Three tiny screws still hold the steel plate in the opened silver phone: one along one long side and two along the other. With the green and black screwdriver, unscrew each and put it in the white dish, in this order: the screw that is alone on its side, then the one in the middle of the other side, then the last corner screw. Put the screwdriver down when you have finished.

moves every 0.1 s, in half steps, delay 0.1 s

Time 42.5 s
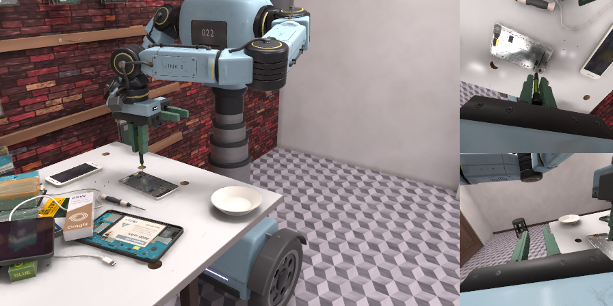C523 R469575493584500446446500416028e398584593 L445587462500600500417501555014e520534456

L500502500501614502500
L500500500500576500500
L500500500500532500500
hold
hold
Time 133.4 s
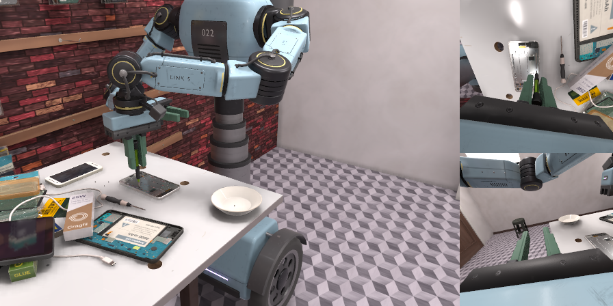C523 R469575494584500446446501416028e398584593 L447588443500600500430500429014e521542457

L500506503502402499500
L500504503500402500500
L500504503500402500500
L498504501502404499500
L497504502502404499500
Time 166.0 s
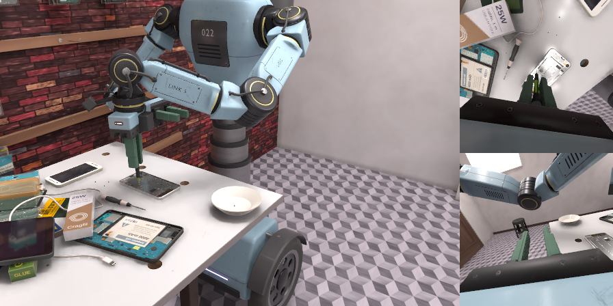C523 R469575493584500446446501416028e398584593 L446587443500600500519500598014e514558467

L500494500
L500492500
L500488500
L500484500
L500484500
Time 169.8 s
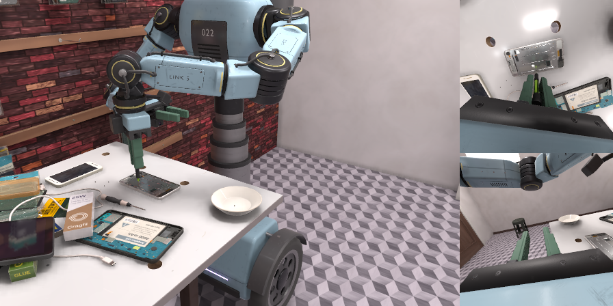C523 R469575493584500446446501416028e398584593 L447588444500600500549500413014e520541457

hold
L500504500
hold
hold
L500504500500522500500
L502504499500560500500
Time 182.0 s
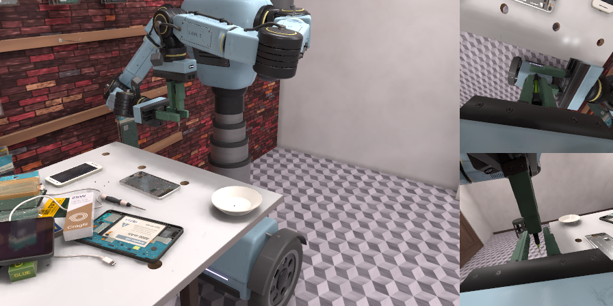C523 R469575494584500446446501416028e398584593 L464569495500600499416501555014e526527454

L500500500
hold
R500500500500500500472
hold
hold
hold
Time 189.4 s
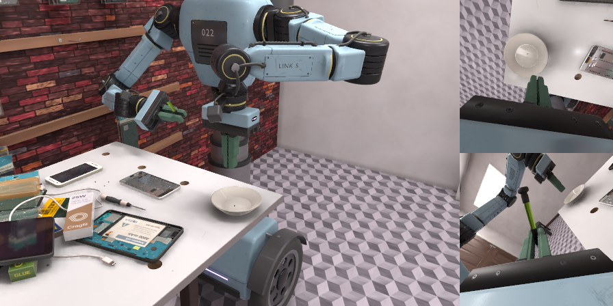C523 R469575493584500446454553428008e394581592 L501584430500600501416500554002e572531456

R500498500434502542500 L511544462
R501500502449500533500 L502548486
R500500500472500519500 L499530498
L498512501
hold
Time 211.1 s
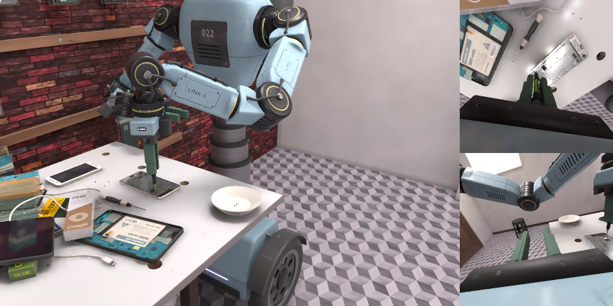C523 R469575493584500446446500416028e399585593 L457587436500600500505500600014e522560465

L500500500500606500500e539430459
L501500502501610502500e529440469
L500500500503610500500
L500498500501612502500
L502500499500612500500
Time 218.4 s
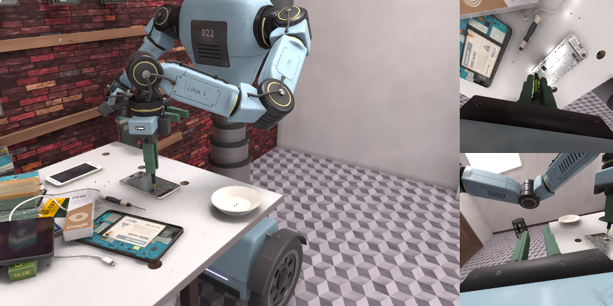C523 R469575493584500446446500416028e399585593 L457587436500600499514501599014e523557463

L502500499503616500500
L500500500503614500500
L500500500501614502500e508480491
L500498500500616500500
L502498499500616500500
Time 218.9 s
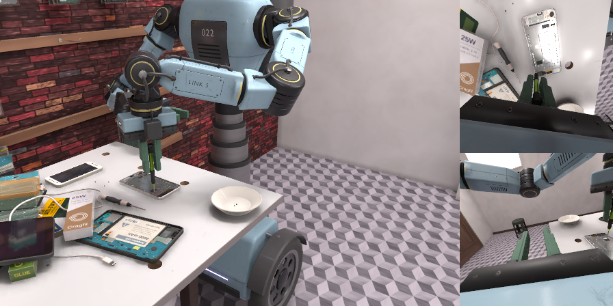C523 R469575493584500446446500416028e399585593 L457587436500600500592500538014e528547457

L500500500500616500500
L502502499500618500500
L500500500501616502500
L499500498501616502500
L500500500500616500500e504482495
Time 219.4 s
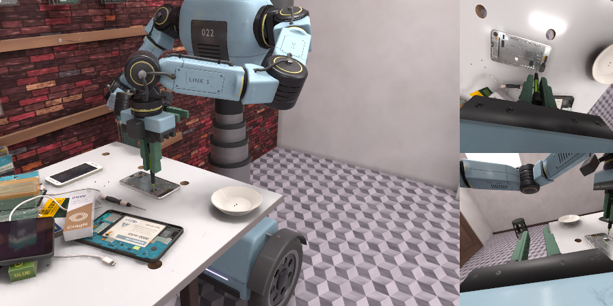C523 R469575493584500446446500416028e399585593 L457587436500600500577500437014e529543456

L500500500500616500500
L500498500500616500500
L502500499500616500500
L499500498498616501500
L499500498501616502500
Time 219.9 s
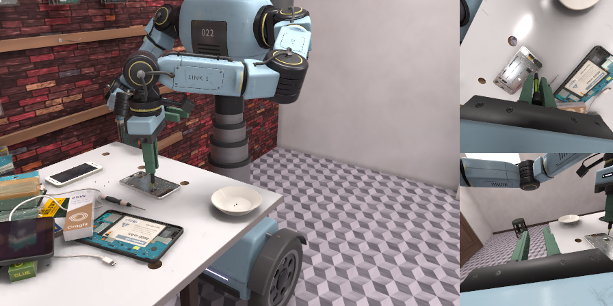C523 R469575493584500446446500416028e399585593 L457587436501600500481500402014e529540455

L500500500501616502500e502486496
L500500500500616500500
L500498500498616501500
L498500501501616502500
L500502500501616502500
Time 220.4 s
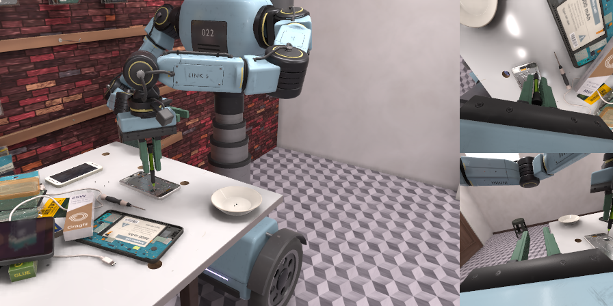C523 R469575493584500446446500416028e399585593 L457587436500600500405500470014e530537454

L500504500500616500500
L500502500498616501500e503490498
L500500500500612503500
L500500500500578500500
L500500500500532500500
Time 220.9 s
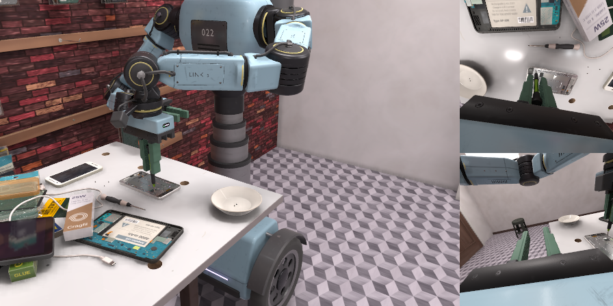C523 R469575493584500446446500416028e399585593 L457587436500600499427500568014e530535454

L500500500500506500500
hold
hold
L500502500
L500506500500498500500
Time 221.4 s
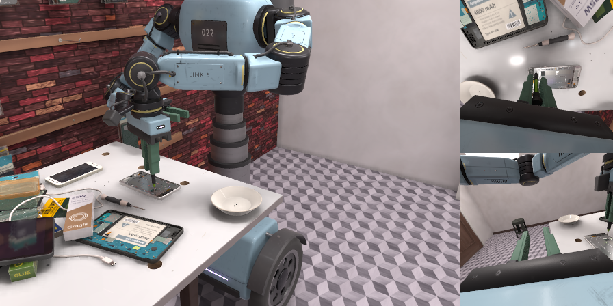C523 R469575493584500446446500416028e399585593 L457587436500600500438500578014e530535454

L502508499500468500500
L502506499500432500500
L502506499500410500500
L502506499502406499500
L503506500500406497500
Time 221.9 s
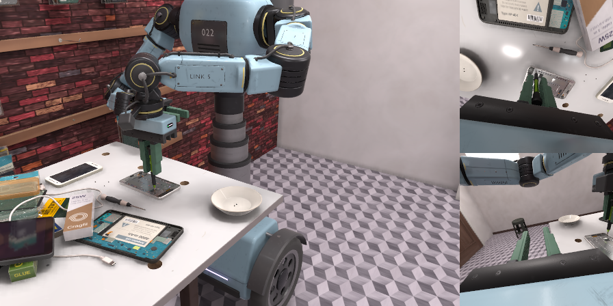C523 R469575494584500446446500416028e399585593 L457588435500600500408500539014e530537454

L503504500499406498500
L503504500499406498500
L503504500502406499500
L503504500502404499500
L502504503500404500500
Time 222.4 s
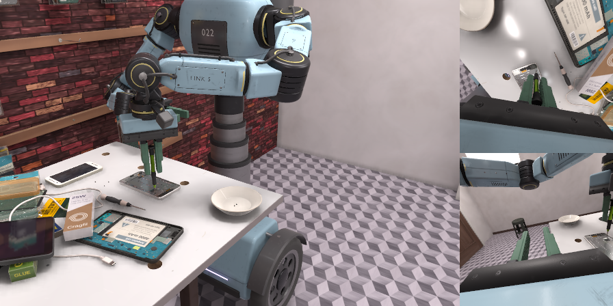C523 R469575493584500446446500416028e399585593 L458588435500600500410500455014e530539454

L502504503499406498500
L501504502502406499500
L501504502502406499500
L500504503500406500500
L500504503499406498500
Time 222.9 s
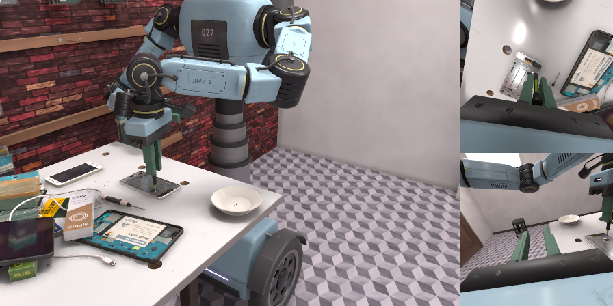C523 R469575493584500446446500416028e399585593 L458588436500600500476500403014e530543455

L500504503502406499500
L500504503502406499500
L500504503500404500500
L500504503500406500500
L500504503500406500500
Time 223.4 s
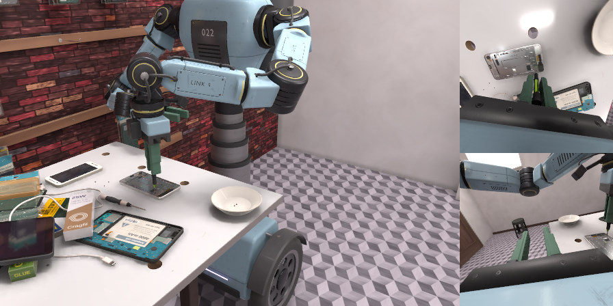C523 R469575493584500446446500416028e399585593 L458588436500600500558500419014e529546456

L498504501502406499500
L498504501502404499500
L498504501500406500500
L498504501500404500500
L497504500500406500500
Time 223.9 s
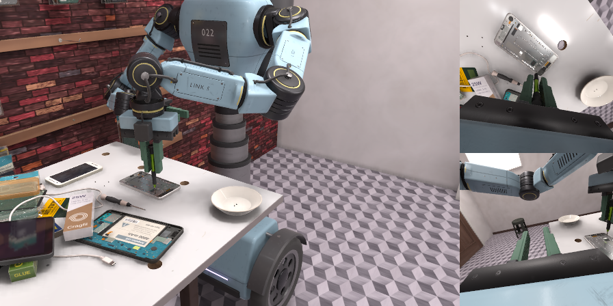C523 R469575493584500446446500416028e399585593 L458588437500600500600500491014e528550458

L497504500500404500500
L497504500500406500500
L499504498500406500500
L499504498500406500500
L499502498500406500500
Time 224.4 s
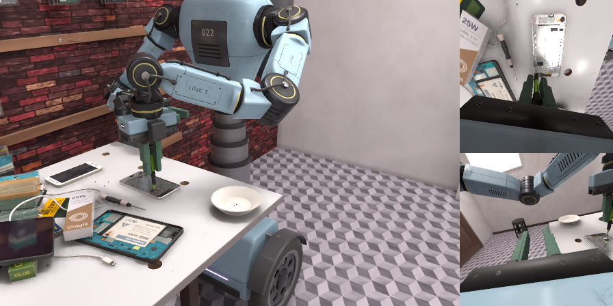C523 R469575493584500446446500416028e399585593 L457588436499600500571500571014e525555461

L499502498500406500500
L500504497500404500500
L500504500500428500500
L500504500499468498500
hold
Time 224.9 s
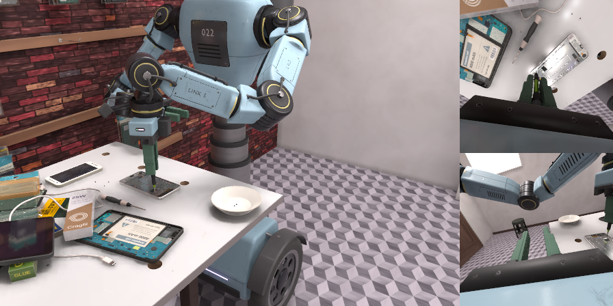C523 R469575493584500446446500416028e399585593 L457588436499600500504500600014e522559464

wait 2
L502502499
hold
L500500500
L500498500500500500500
hold
L500498500
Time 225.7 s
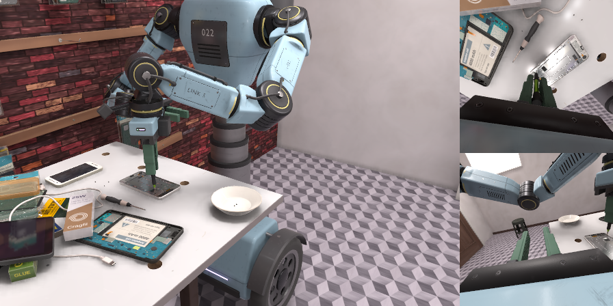C523 R469575493584500446446500416028e399585593 L457588436500600500503500600014e522559464

L500496500
hold
L500496500
L500496500
hold
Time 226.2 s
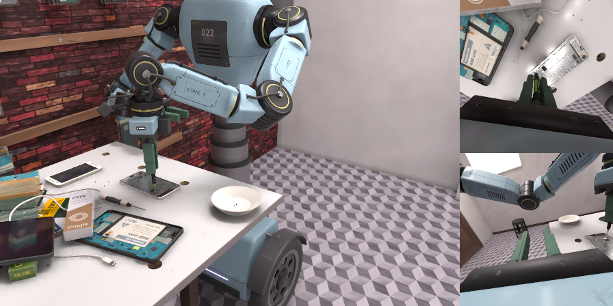C523 R469575493584500446446500416028e399585593 L457587436500600499503501600014e522559464

L500496500
L500494500
L500492500
L500488500e501488492
L500484500e503484490
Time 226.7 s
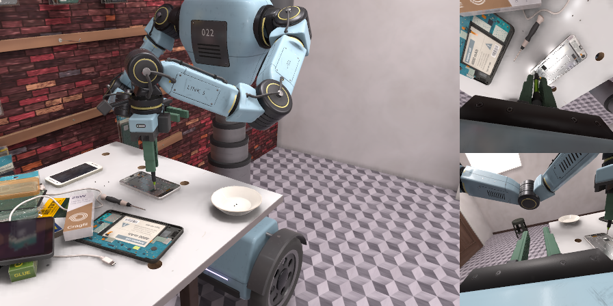C523 R469575493584500446446500416028e399585593 L457586436500600499503501600014e522559464

L500484500e503484490
L500488500e502488493
L500494500
L500498500
hold
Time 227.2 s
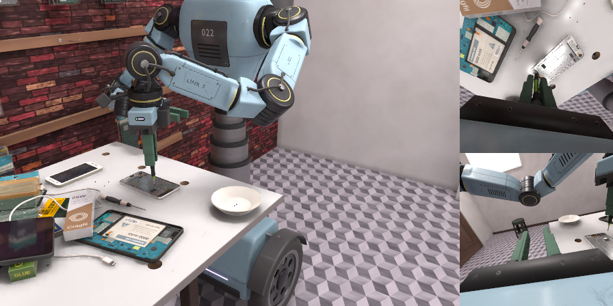C523 R469575493584500446446500416028e399585593 L457582436500600499503501600014e522555462

hold
L500486500e502488493
L500474503500506500500e505476486
L502474513500540500500e521462477
L506482525500578500500e539444469
L510488530503600500500e545430467
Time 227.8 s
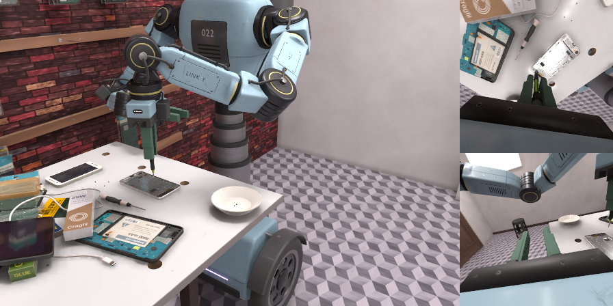C523 R469575493584500446446500416028e399585593 L457578437500600499515501599014e524551459

L511492534503608500500e543424471
L512496536503610500500e533444481
L512496536503610500500e523472491
L509496536501610502500e516488495
L511494534500610500500
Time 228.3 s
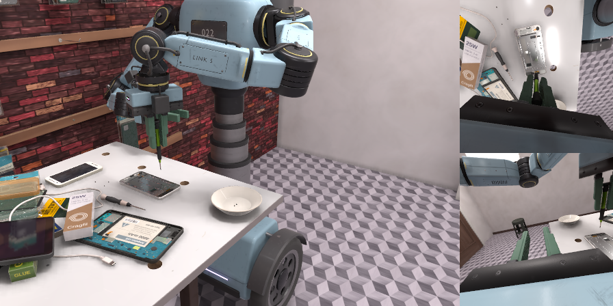C523 R469575493584500446446500416028e399585593 L460576446499600500590500543014e534536453

L509492536500610500500
L509494536500610500500
L511494534500612500500
L511494534500610500500
L511494534502608499500
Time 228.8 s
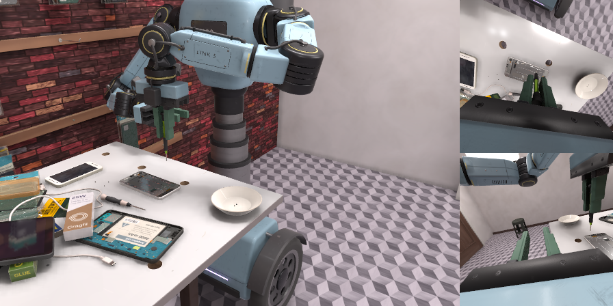C523 R469575493584500446446500416028e399585593 L463575456500600500583500444014e537535452

L511496534502610499500e506490498
L511494534500610500500e506490498
L508494534501610502500e506492498
L508494534501610502500
L509494533500610500500
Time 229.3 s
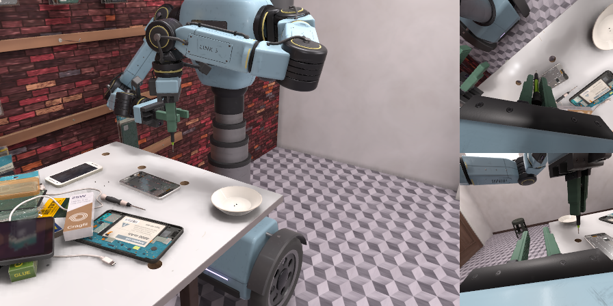C523 R469575493584500446446500416028e399585593 L465573465500600500496500400014e538533452

L511494534500610500500
L509494536500610500500
L509494536501610502500
L511494534501610502500
L511494534500610500500
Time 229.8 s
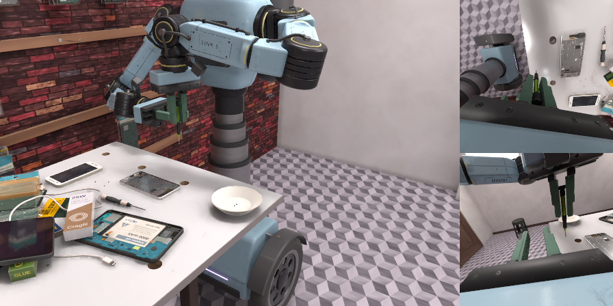C523 R469575493584500446446500416028e399585593 L468572474500600500413500451014e538532452

L511494534500608500500e499492498
L509494536500606500500e494486499
L510494540501600502500e496470498
L503494550501564502500e484470499
L492492556e464486505
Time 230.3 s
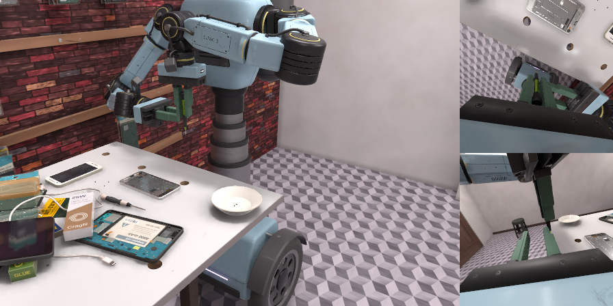C523 R469575493584500446446500416028e399585593 L471570484500600499411500546014e537529452

L476496548
L467498532
R500500500 L472500519
L481500512500500500500
hold
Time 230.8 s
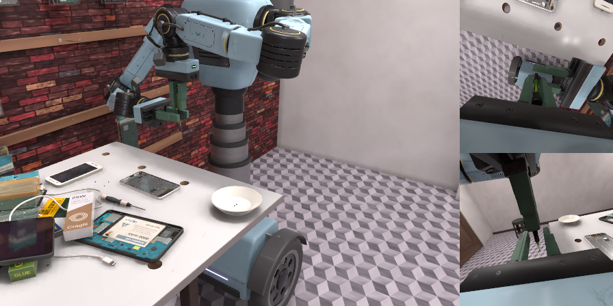C523 R469575493584500446446500416028e399585593 L465569495500600500416500555014e527527453

hold
L500500500
hold
R500500500500500500472
hold
hold
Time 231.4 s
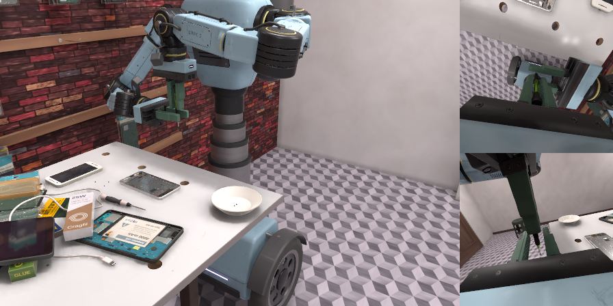C523 R469575493584500446446500416020e399585593 L464569495500600500416500554014e525527454

hold
hold
hold
L500500500502500499514
hold
L500500500500500500500
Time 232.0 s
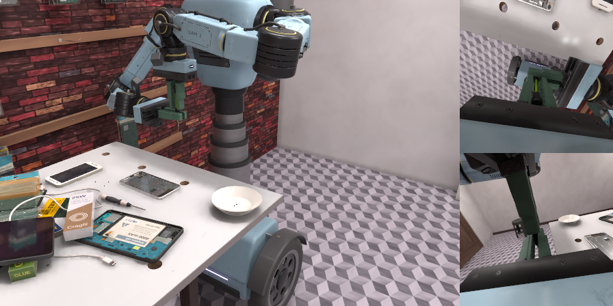C523 R469575493584500446446501416008e399585593 L464569495500600500416500554023e525527454

L500500500
hold
hold
R500500500511500492500 L500498500
R500500500530500480500 L500492500
R500500500552500466500 L501488502
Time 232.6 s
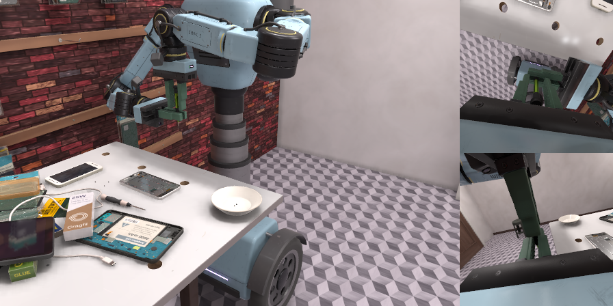C523 R469575494584500446446504416008e399585593 L464569495500600500416500555028e525527454

R500500500573498454500 L505488506
R498500501585498447500 L509488516
R497500500588500444500 L515490524
R500500500588500444500 L520496530
R500500500584500445500 L521502532
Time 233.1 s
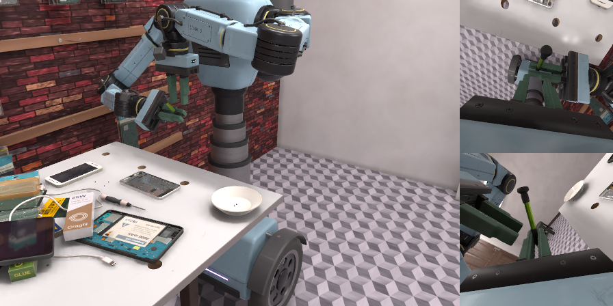C523 R469575493584500446463574443008e393579592 L466566498500600500416500554028e525525454

R500500500576500451500 L519510528
R500500500561498462500 L512518519
R500500500539498476500 L504516509
R500500500517500490500 L502508503
R500500500
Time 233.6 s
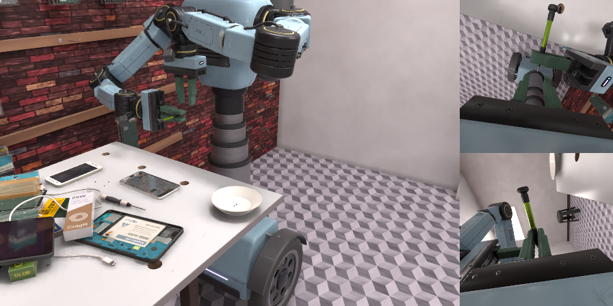C523 R469575493584500446499600498008e388574589 L470569504500600499416500555028e524527454

hold
hold
L497510500500500500486
L497520500
L499526498
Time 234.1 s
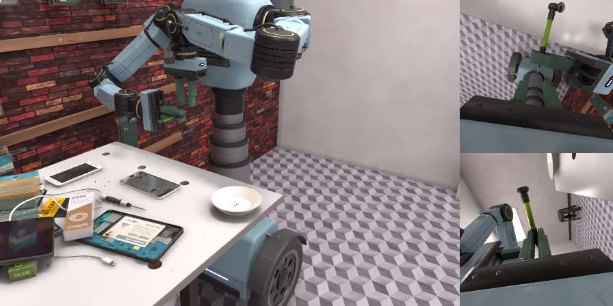C523 R469575493584500446500600500008e388574589 L470571504500600500416500555021e524528454

L500524500
L500518500
L500510500
hold
hold
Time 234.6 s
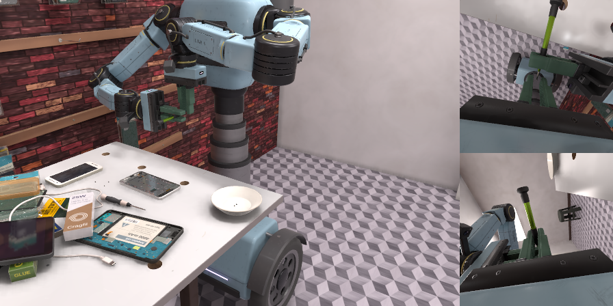C523 R469575493584500446500600500008e388574589 L470575504500600500416500555014e525531454

hold
L500500500500500500497
L500500500500500500496
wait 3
L500500500500500500497
hold
L500500500500500500497
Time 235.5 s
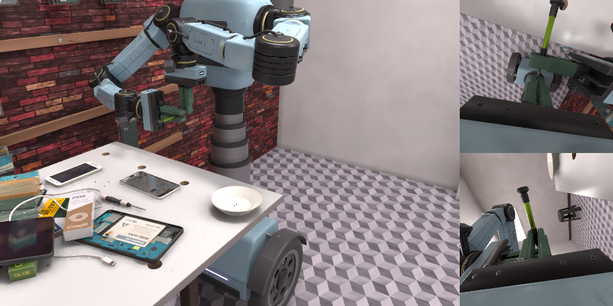C523 R469575493584500446500600500008e388574589 L470575504500600500416500555004e525531454

hold
hold
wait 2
L502500503500500500508
L505500506
L506500511
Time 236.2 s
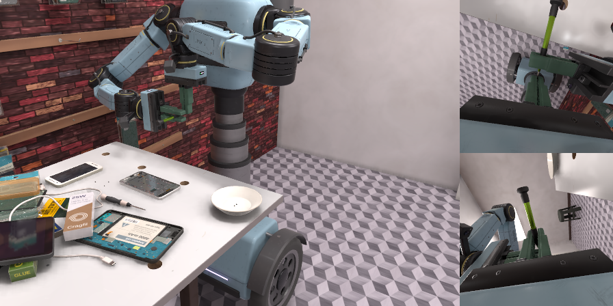C523 R469575494584500446500600500008e388574589 L470575504500600499416500554002e525531454

L507498512502500499508
L511494512
L513488508
L518474497
L524464482
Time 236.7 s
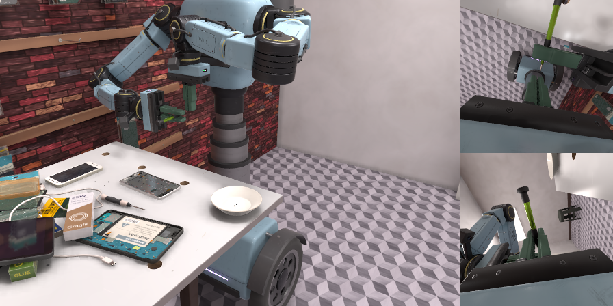C523 R469575493584500446500600500008e388574589 L472573507500600500416500555002e525530454

L533466461
L538478440
L536498418
L536518404
L535526399
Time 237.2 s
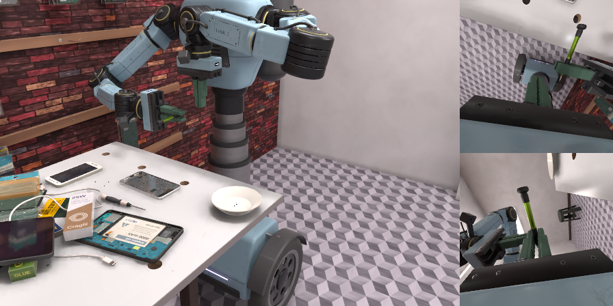C523 R469575493584500446500600500008e388574589 L481568491500600500416500554002e541527451

L534526398
L533526396e577500510
L534526398
L534526398
L534528398
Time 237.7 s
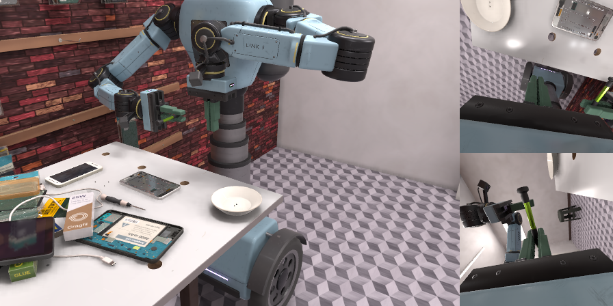C523 R469575493584500446500600500008e388573589 L490575464500600501416500554002e563529453

L534526398497500500500
L533526396
L533526396
L533528401498500501500
L529530411
